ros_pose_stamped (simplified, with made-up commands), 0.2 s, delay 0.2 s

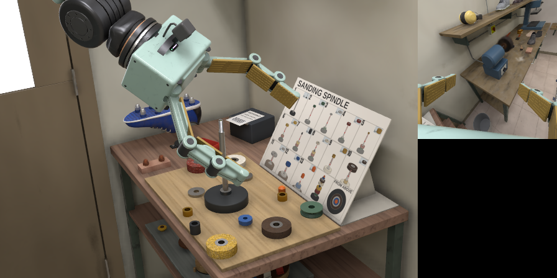R 648 -308 477, 58 -57 -58, -80 -52 -30, 176. Camera 225 -1036 858, 36 84 -41, 90 -43 -8
pose: {position: {x: 0.6479, y: -0.3080, z: 0.4769}, orientation: {x: 0.746, y: -0.483, z: 0.449, w: 0.091}}
gripper: {position: 0.1760}

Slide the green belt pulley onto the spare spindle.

pose: {position: {x: 0.6911, y: -0.2380, z: 0.4573}, orientation: {x: 0.781, y: -0.433, z: 0.443, w: 0.080}}
